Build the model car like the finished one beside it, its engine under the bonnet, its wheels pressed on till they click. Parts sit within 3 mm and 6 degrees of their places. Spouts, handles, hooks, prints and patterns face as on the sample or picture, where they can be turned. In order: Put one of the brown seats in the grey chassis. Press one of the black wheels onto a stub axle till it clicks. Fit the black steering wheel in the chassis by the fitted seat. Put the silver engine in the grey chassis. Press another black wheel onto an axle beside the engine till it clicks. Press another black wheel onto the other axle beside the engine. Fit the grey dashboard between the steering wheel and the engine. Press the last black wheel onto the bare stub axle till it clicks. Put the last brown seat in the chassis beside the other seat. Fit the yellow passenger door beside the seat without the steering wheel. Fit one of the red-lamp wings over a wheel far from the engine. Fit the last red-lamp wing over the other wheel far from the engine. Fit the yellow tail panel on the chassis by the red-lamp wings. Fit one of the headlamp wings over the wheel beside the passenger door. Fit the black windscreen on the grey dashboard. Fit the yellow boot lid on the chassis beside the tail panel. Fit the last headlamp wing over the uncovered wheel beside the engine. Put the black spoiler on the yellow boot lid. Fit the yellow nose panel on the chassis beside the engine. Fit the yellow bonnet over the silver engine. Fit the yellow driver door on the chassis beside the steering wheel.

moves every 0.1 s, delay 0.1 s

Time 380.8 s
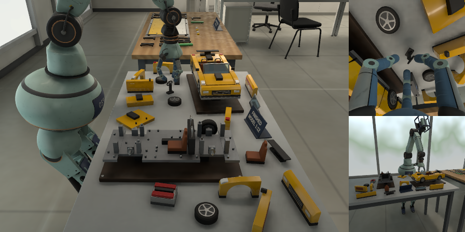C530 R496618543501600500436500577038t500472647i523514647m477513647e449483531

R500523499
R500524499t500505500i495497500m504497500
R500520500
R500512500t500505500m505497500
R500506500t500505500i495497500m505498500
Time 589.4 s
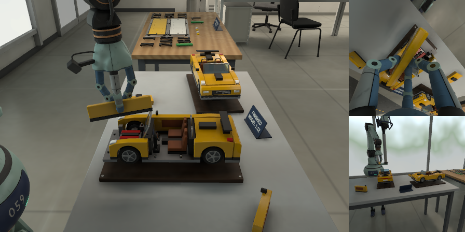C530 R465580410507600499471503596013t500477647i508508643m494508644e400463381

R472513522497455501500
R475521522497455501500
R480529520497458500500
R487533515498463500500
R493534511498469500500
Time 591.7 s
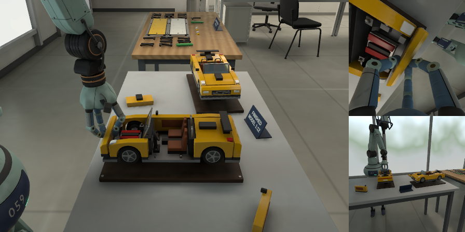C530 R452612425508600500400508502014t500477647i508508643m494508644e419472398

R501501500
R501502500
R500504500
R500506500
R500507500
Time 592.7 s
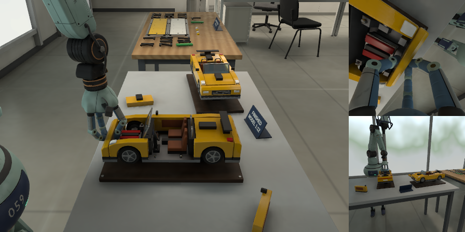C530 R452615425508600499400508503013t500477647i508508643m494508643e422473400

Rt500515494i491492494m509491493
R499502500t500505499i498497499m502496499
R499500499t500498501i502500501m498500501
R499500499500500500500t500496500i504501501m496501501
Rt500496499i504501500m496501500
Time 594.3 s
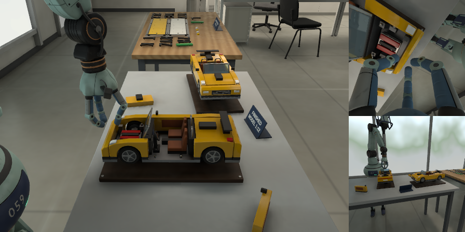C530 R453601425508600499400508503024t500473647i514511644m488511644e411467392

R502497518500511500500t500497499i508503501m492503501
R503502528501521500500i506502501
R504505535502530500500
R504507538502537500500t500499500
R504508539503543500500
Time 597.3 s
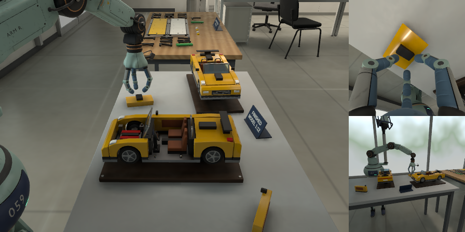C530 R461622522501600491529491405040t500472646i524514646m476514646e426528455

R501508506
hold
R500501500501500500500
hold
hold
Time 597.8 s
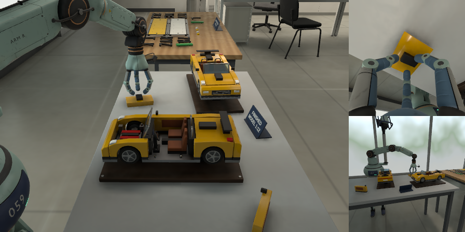C530 R462625526501600491521491403040t500472646i524514646m476514646e426534457

R500507500
R500514500500501500500t500505500i496498500m503498500
R500515500
R500511500m503498500
R500505500t500505500i496498500m503498500
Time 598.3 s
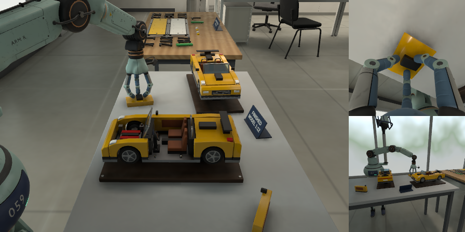C530 R462630526501600491520491403034t500475646i522512646m477513646e426537458

R500504500t500505500m503498500
Rm503498500
Rt500505500i499499500m499501500
Rt500501500i500499500m500501500
Rt500506497i492495497m508495497
Rt500512494i484490492m516490492
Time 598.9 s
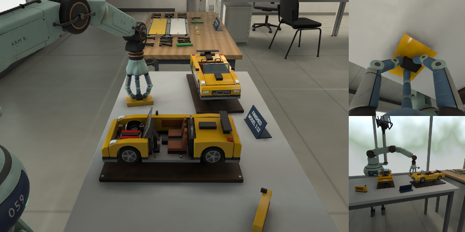C530 R462630526502600491520491403028t500482647i519512646m479512646e426538458

R499503500t500516491i479487488m522487488
R499496500t500515492i480488489m520489489
R499486500
R500473499
R500465497501499500500
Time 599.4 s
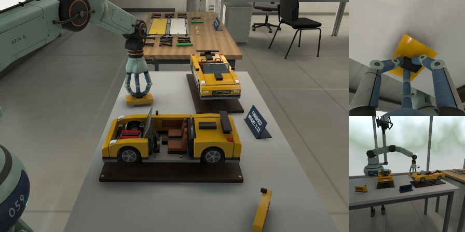C530 R462627526501600491521491403023t500484645i518510645m481510645e426536458

R500463494500497500500
R501462490500494500500
R501456480500489500500
R501453468500484500500
R501459454500479500500
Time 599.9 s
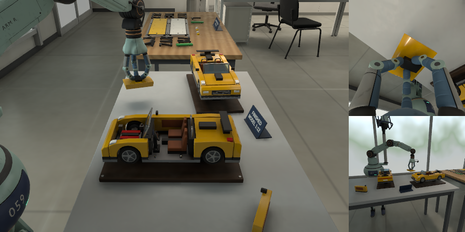C530 R462605519503600493533492406023t500484645i518510645m481510645e425517451

R502469442500476500500
R502483436500474500500
R502493432499472500500
R502498431499471499500
R502499431499470499500i480490489
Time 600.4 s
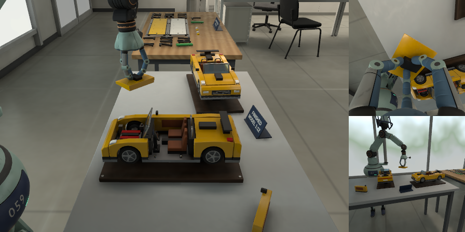C530 R463594486507600496573492432023t500484645i518510645m481510645e422488428

R502499432498471499500
R502500433498472499500
R502500433498474498500
R502500433498476498500
R501501439498480499500
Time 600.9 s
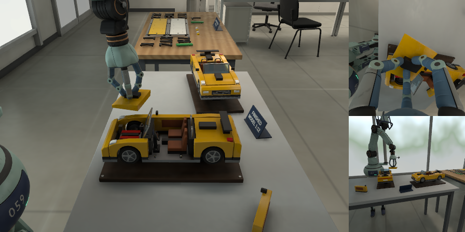C530 R465594450512599500597488477023t500484645i517511645m481510645e417473405

R501502447498485499500
R502503458498490499500
R501505470498494499500
R501507483499496500500
R500507492
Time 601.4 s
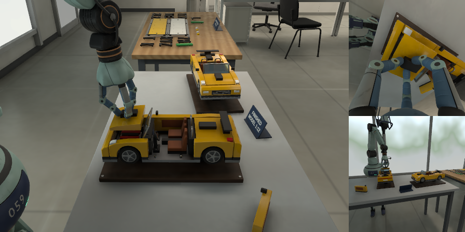C530 R465597426514599500599486499023t500484645i517511645m481510645e413468392

R500504498
R500501500t500514493m520491489
hold
hold
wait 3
R499501501499501501500
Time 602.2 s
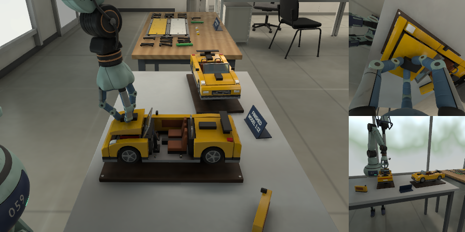C530 R465598425513599500599487500023t500484645i517511645m481510645e414468392

R499503501499501502500
R500507501
R500510500
R500510500
R501508500
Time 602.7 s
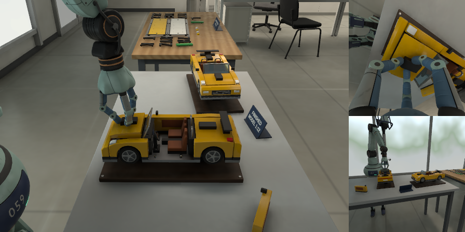C530 R465602425511599499599489499023t500484645i517511645m481511645e416470394

R501507500
R501506500
R500508500
R500509500i480491489
R500507500
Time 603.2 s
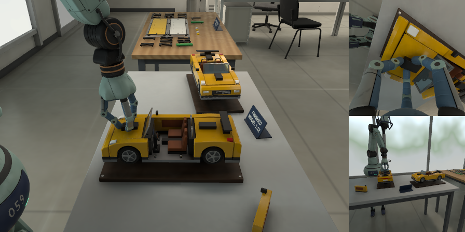C530 R465606425512599499599488499023t500484645i517511645m481510645e420471396

Ri481488490m520489490
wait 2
R500503500t500507497i490494496m510494496
R500501500500500500500t500501500i499500500m501500500
R500500500t500498500i502501500m498501500
Rt500497500i502502500m498502500
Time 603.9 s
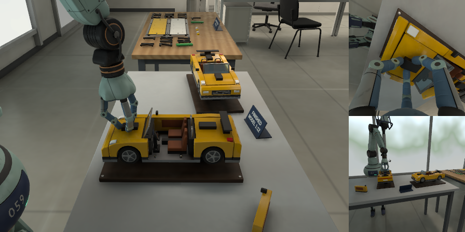C530 R465606425512599500599488499025t500483646i518511645m480511645e420471396

hold
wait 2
R500499500
R500493500
R500486500
R501481499t500498500
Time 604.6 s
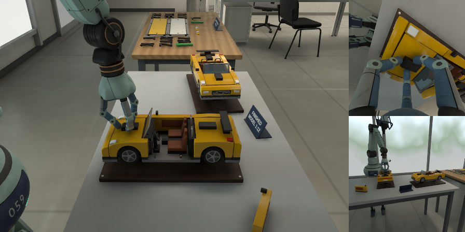C530 R465605425512599500599488499029t500480645i520513645m478512645e419471395

R505480496500499500500t500493501i504501501m498501501
R512482492499494500500t500492501i505501501
R521484486498488501500m497502501
R531488479497480501500i503501501
R540491473497473501500t500498500
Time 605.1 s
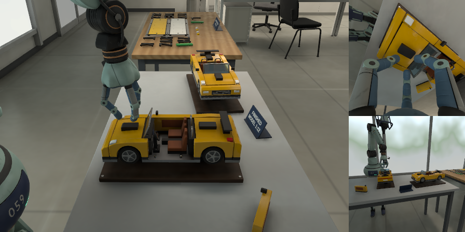C530 R470595422511599500599489509038t500473646i523513646m477513646e414468390

R545495469496465502500
R548497467496459502500
R547499469496456502500
R545500469496454501500
R544500470496453501500
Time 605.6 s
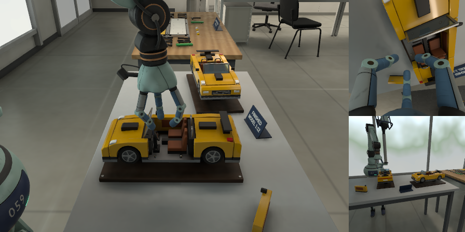C530 R494592406508600500573494568041t500471646i525514647m475514646e426473386

R544500471496453501500
R543501471496453501500
R542501471497453502500
R543501471498454502500
R544502470498454501500
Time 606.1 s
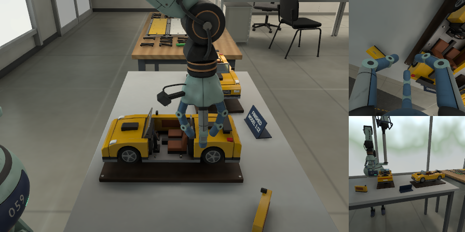C530 R518592390504600500494500600041t500471646i525514647m475514646e442483382

R545508469498455501500
R544514471499458501500
R538523475499464501500
R531529479499470500500
R521530486500478500500
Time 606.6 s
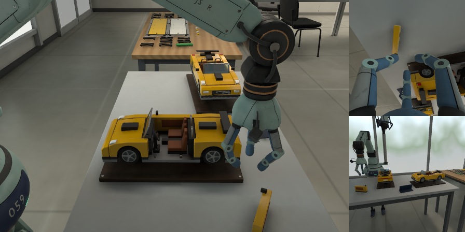C530 R541598374501600500425500566041t500471646i525514647m475514646e460503375

R512529491500484500500
R506527496500490499500
R503523499500495499500
R502518500
R501513500
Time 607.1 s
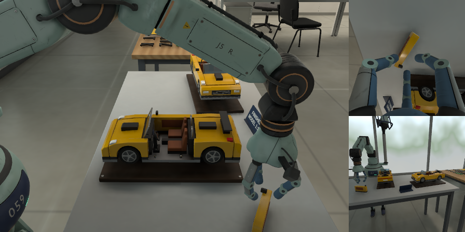C530 R548613369500600501410500543041t500471646i525514647m475514646e467517373

R500507500
hold
hold
R500505500
R500511501
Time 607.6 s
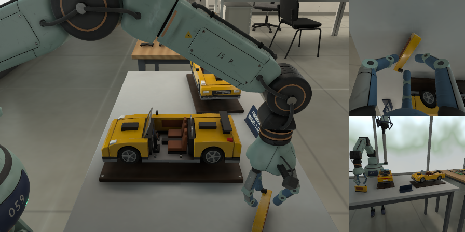C530 R548616369501600500410500543041t500471646i525514647m475514646e468518372

R500516501
R501517500t500505500i495498500m504497500
R501514500t500510500m509495500
R500509500t500504500i495497500m504498500
R500504500t500505500i495497500m504498500
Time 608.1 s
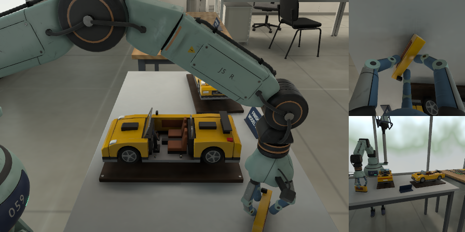C530 R548624369501600500410500543031t500477646i521513647m480512647e470523372

Rt500499500i500499500
R500501500t500507498i493495497m508494497
Rt500513494i486491492m515490492
Rt500519491i480487488m520487488
R500499500i484488490m516488489
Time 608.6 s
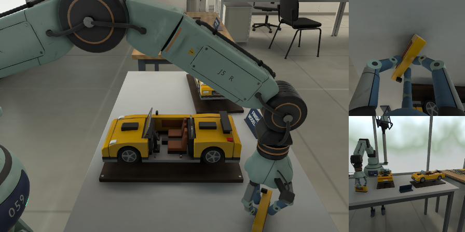C530 R548625369501600500410500543022t500478646i514511645m486511645e470523373

R500493500t500519491i490488493m511487492
R500485500t500518492i490489493m511488492
R499476501m510489493
R498471501
R498475501500503500500
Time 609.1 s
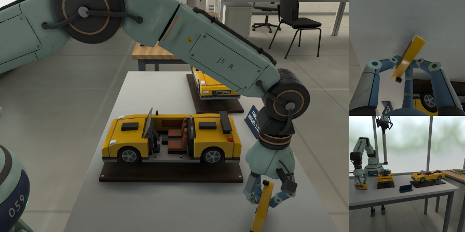C530 R548617369501600500410501543015t500478646i508510642m494510642e469520373

R497480502500507500500i492489493m507488493
R496479503500516500500
R494476504501526500500
R492473506501535501500
R489474507501540501500
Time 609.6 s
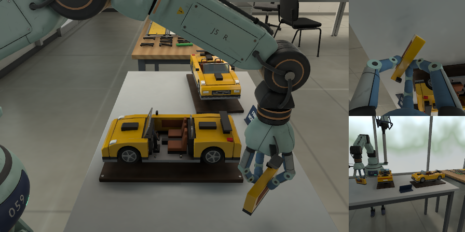C530 R545605371501600501427500568015t500478646i508510642m494510642e465511373

R487477509501543501500
R486480509501544501500
R485483510501544501500
R484486511501544501500t500519491i492488493m506487494
R484489512501545501500
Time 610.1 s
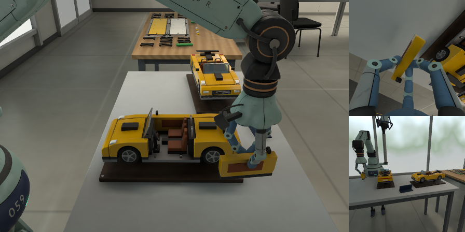C530 R538594376501600502500498600015t500478646i508510642m494510642e457500375

R484491512501544502500
R483493511501545502500
R483495511501544502500
R483497512502544502500
R483498512502545502500i493488494
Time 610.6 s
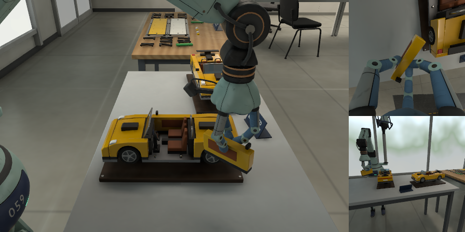C530 R529590382501600504574497567014t500478646i507510642m493510642e450491378

R483499511501544502500
R482499512501545503500
R482499512501545503500
R482500512501544503500
R482500513501545502500i494487493m506486494
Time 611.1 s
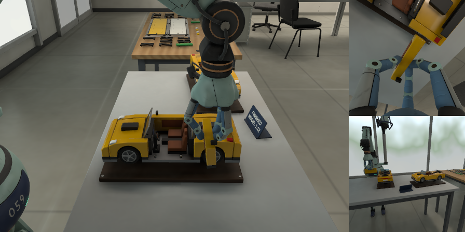C530 R519590389500600506600500490014t500478646i507510642m493510642e444485380

R481500513501545503500
R480499514501544503500
R479500514501544503500
R478501515501544503500
R478501516502542503500
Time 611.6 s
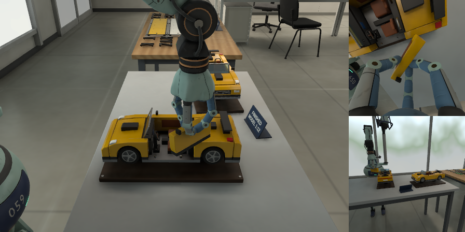C530 R508590396501600507559505419014t500478646i507509642m494510642e437480382

R479501515501537503500
R480502514501531503500m505486494
R483504512501523502500
R487504510501516501500
R493505507500509501500
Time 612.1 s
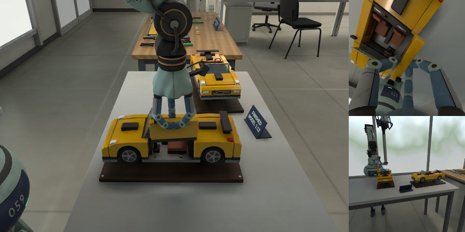C530 R498592404501600509505509401014t500478646i507509642m494509642e431476384

R497506504
R499504502i495486494m504485494
hold
R500500500
hold
hold
